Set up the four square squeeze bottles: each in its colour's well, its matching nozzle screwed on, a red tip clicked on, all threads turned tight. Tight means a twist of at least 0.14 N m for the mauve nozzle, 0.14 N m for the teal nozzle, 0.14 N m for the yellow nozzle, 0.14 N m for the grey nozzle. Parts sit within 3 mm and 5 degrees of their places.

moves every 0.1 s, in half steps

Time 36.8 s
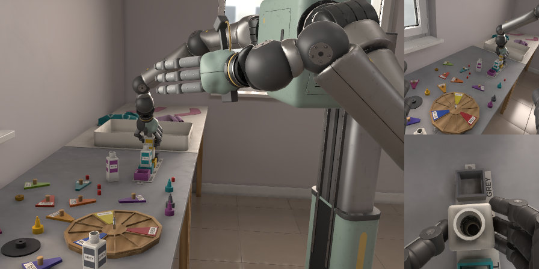C513 R446612701502580560600500495037t500472645i523527647m500527647r477527646e500505657 L498517462451516586586496550126t500576645i523426647m500426647r477426647e597547409

hold
R502502501500502500500
R503514504
R501526503
R501532503
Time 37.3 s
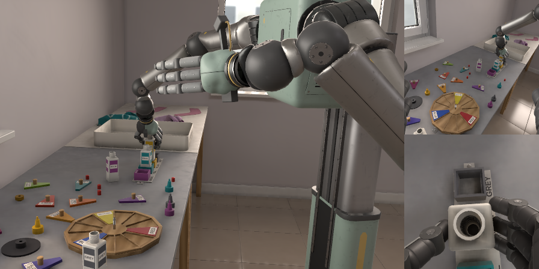C513 R446614702503580560600500494037t500472645i523527647m500527647r477527646e499507656 L498517462451516586586496550126t500576645i523426647m500426647r477426647e597547409

R502534501
R503524499500500500500
R503512499
R503504499
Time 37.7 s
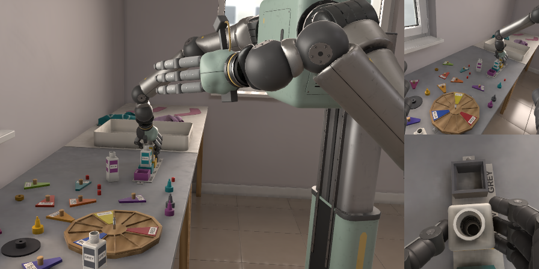C513 R446621702504580560600500494037t500472645i523527647m500527647r477527646e497511653 L498517462451516586586496550126t500576645i523426647m500426647r477426647e597547409

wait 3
Rt500506499i500496499m500496499r500496499
Rt500501500i500500501m500499500r500500501
Rt500499500i500501500m500501500r500501500
Ri500501500m500501500r500501500
Rt500499500i500501500m500501500r500501500
Ri500501500m500501500r500501500
Rt500495500i500505500m500505500r500505500
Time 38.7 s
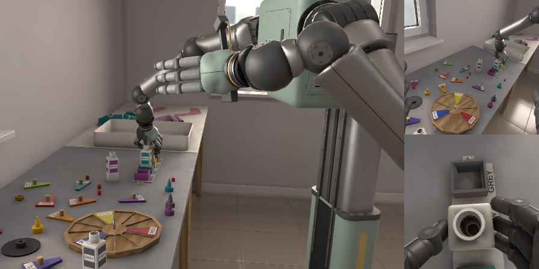C513 R446621702503580560600500494042t500469645i523529647m500529647r477528647e497511653 L498517462451516586586496550126t500576645i523426647m500426647r477426647e597547409

Rt500491500i500508500m500508500r500507500
Rt500493500m500507500r500507500
hold
hold
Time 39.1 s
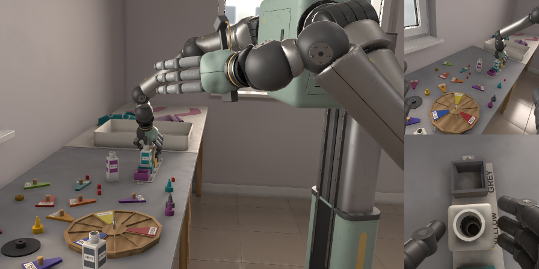C513 R446621702503580560600500494055t500463645i523536647m500535647r477535647e497511653 L498517462451516586586496550126t500576645i523426647m500426647r477426647e597547409

R502478492
R501454482
R503428470500492500500
R503414456500484500500
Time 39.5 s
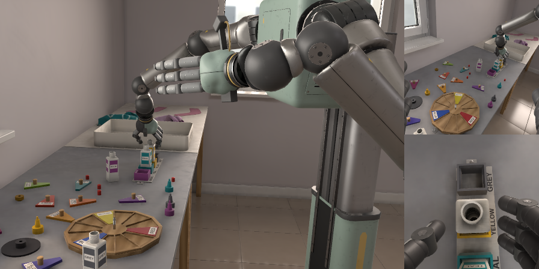C513 R446610697501580560600500499056t500462645i523536647m500536647r477536647e501505657 L498517462451516586586496550126t500576645i523426647m500426647r477426647e597547409

R504420438500478500500
R503432418500472500500
R504450400501468498500
R503464388501464498500
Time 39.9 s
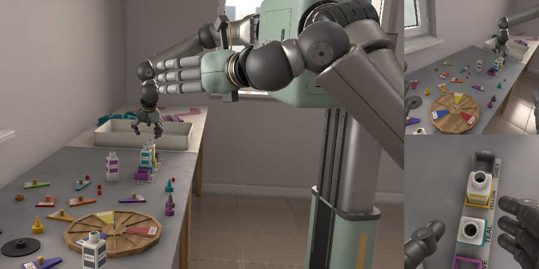C513 R446597682489580560598500518056t500462645i523536647m500536647r477536647e509498664 L498517462451516586586496550126t500576645i523426647m500426647r477426647e597547409

R503474381500460500500
R505482380498458499500e491490495
R505486380498456499500
R505490380500456500500
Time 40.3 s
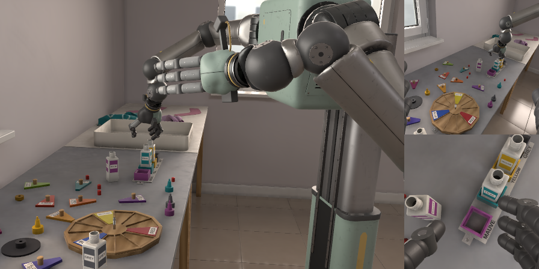C513 R445592652468579552585500552056t500462645i523536647m500536647r477536647e508496663 L498517462451516586586496550126t500576645i523426647m500426647r477426647e596548408

R506496383500454500500
R504500382498452499500
R504502384498450499500
R504502382500448500500e469500474
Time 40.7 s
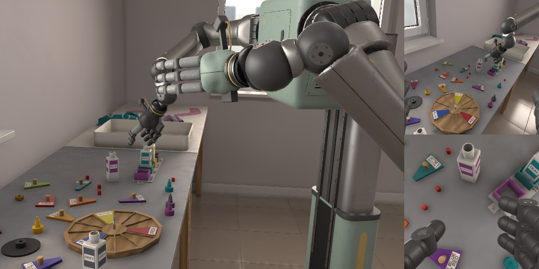C513 R445593625452580537561499580056t500462645i523536647m500536647r477536647e502497660 L498518462451516586586496550126t500576645i523426647m500426647r477426647e596548408

R504504382500448500500e468502476
R504506384498448499500e475504480
R505508385497448501500e480506482
R503508386497448501500e480506482
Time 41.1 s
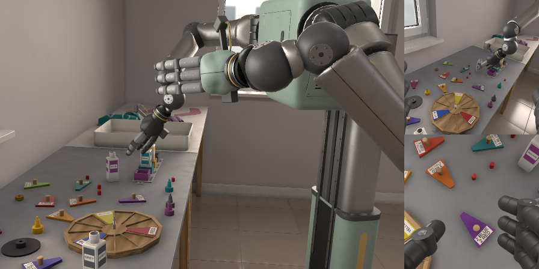C513 R445595599442580516525499597056t500462645i523536647m500536647r477536647e496498654 L498518461451516586586496550126t500576645i523426647m500426647r477426647e596548408

R504510384498446499500e479508480
R501508385497446501500e480506478
R501510385497448501500
R501510385497448501500
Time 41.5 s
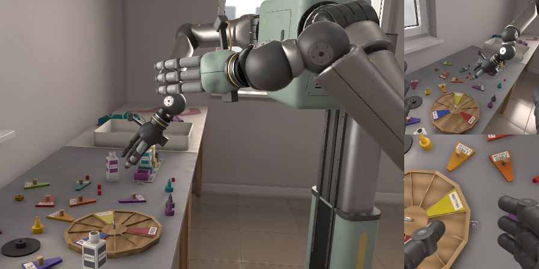C513 R445597572440580492485499599056t500462645i523536647m500536647r477536647e489499648 L498517461451516586586496550126t500576645i523426647m500426647r477426647e596548408

R500510386497448501500
R499510384497448501500
R499512384498450499500e454502441
R498512385498452499500
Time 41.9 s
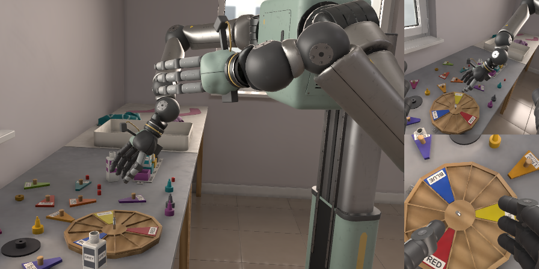C513 R444600546448580470449499586056t500462645i523536647m500536647r477536647e481501637 L498518461451516586586496550126t500576645i523426647m500426647r477426647e596548408

R497510383499452502500
R499510384499454502500
R498510385498458499500
R498510385498460499500
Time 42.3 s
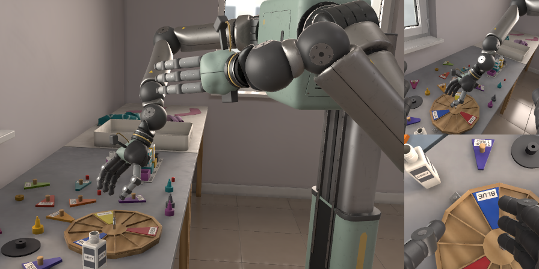C513 R443603519461580454423500564056t500462645i523536647m500536647r477536647e472503620 L498518461451516586586496550126t500576645i523426647m500426647r477426647e596548408

R501510385499462502500
R500510386499464502500e478508402
R499510400498470499500
R499506413498476499500
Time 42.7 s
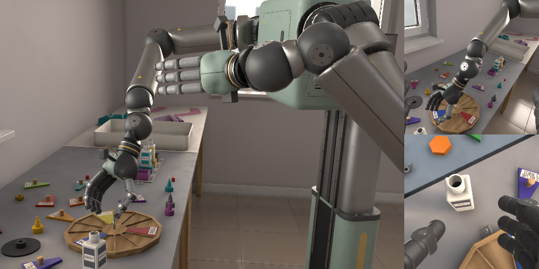C513 R443605494474580446410500543056t500462645i523536647m500536647r477536647e467505600 L498518461451516586586496550126t500576645i523426647m500426647r477426647e596548408

R502504442500484500500
R501500469500492500500
R499500488
hold
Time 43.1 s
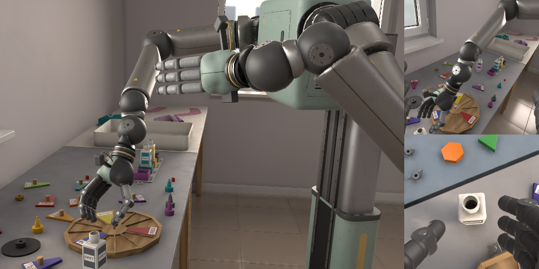C513 R443606487477580445407500538056t500462645i523536647m500536647r477536647e466507592 L498518461451516586586496550126t500576645i523426647m500426647r477426647e596548408

R501498503499500502500
hold
R502500501
R499514497
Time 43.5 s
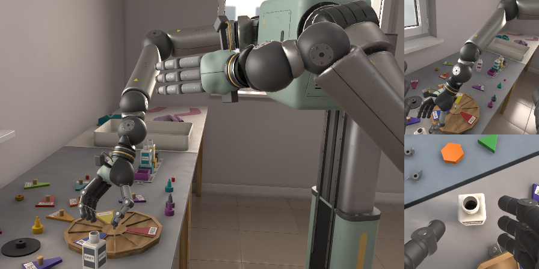C513 R443607487477580444407499538056t500462645i523536647m500536647r477536647e467507592 L498518461451516586586496550126t500576645i523426647m500426647r477426647e596548409

R496530491
R493546483499500502500
R492552477e509536455
R493548480e509528457
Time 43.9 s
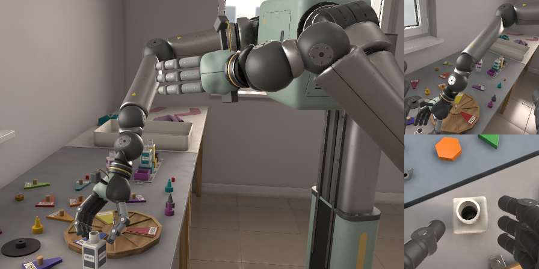C513 R441617483476580444407499538056t500462645i523536647m500536647r477536647e468513585 L498518461451516586586496550126t500576645i523426647m500426647r477426647e596548408

R493536483e509524466
R499526490e507518474
R498514495
R500506500
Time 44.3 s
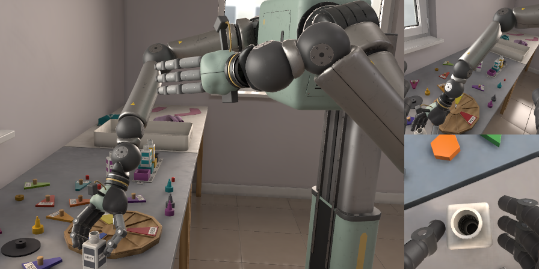C513 R440622480476579444407499538056t500462645i523536647m500536647r477536647e469517580 L498518461451516586586496550126t500576645i523426647m500426647r477426647e596548408

hold
hold
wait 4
R502498505
hold
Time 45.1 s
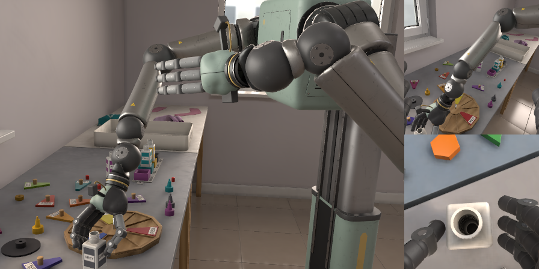C513 R440622480476579444407499538056t500462645i523536647m500536647r477536647e469517580 L498518461451516586586496550126t500576645i523426647m500426647r477426647e596548408

R501498503
hold
Rt500502500i500498500m500498500r500498500
Rt500505500i500494500m500495500r500495500
hold
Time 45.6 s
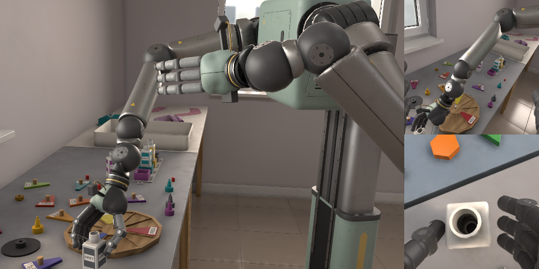C513 R440622480476579444407499538053t500463645i523535647m500534647r477534647e469517580 L498518461451516586586496550126t500576645i523426647m500426647r477426647e596548408

Rt500505500i500494500m500495500r500495500
Rt500505500i500494500m500495500r500495500
Rt500505500i500494500m500495500r500495500
Rt500505500i500494500m500495500r500495500
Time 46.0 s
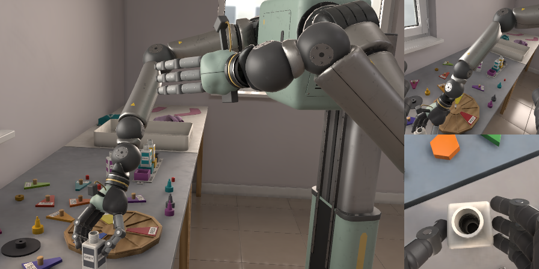C513 R440622480476579444407499538042t500469645i523527647m500529647r477529647e469517580 L498518461451516586586496550126t500576645i523426647m500426647r477426647e596548408

Rt500505500i500494500m500495500r500495500
Rt500500499i500499499m500495500r500499500
Rt500504499i500497499m500499499r500498499
Rt500509498i500495498m500497499r500496499
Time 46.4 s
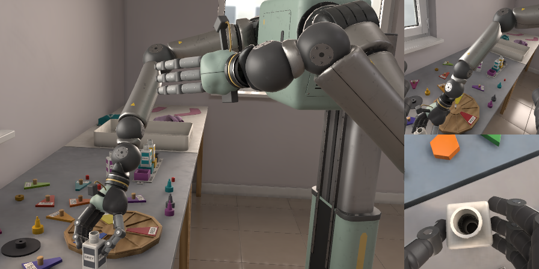C513 R440622480476579444407499538039t500469645i523526647m500526647r477526647e469517580 L498518461451516586586496550126t500576645i523426647m500426647r477426647e596548408

Rt500515496i500493498m500495498r500494498
R502494501t500515496i500492498
R501476503500502500500m500494498r500493498
R502456505500504500500
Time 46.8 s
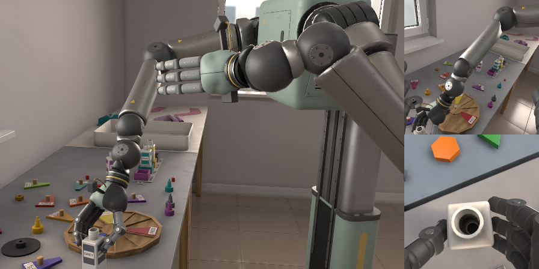C513 R440619480476579444408499539037t500471645i523525647m500526646r477526646e469516580 L498518461451516586586496550126t500576645i523426647m500426647r477426647e596548408

R500436513500508500500
R497422526500514500500
R493422551500518500500
R490430574500522500500
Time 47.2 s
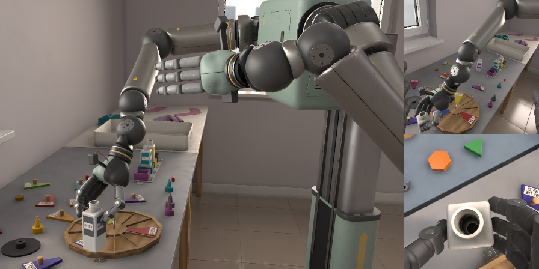C513 R439603489469579448413499549037t500471645i523525647m500526646r477526646e466505589 L498518461451516586586496550126t500576645i523426647m500426647r477426647e596548409

R484438593500524500500
R483446604500526500500
R481452610500530500500
R483458611500532500500
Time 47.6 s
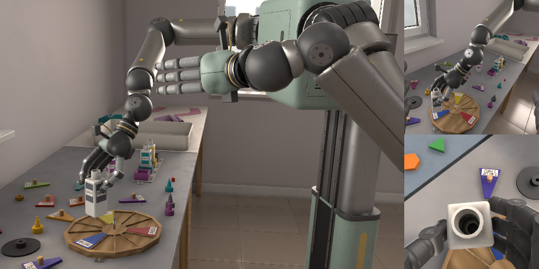C513 R434592512459579455425499567037t500471645i523525647m500526646r477526646e468496608 L498518461451516586586496550126t500576645i523426647m500426647r477426647e596548409

R484462614500532500500
R484466614500532500500
R485472617501534498500
R487474618501536498500e533480570
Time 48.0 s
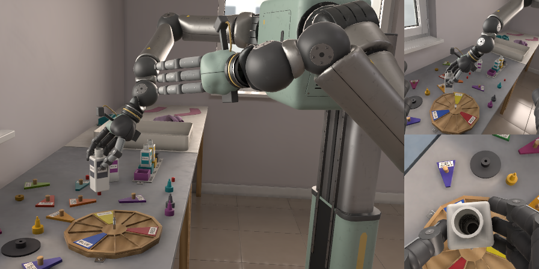C513 R431586534450579465442499581037t500471645i523525647m500526646r477526646e475492627 L498518461451516586586496550126t500576645i523426647m500426647r477426647e597548409

R487474618500538500500e536482567
R488476619500538500500e540484565
R490478620500540500500
R491478618500542500500
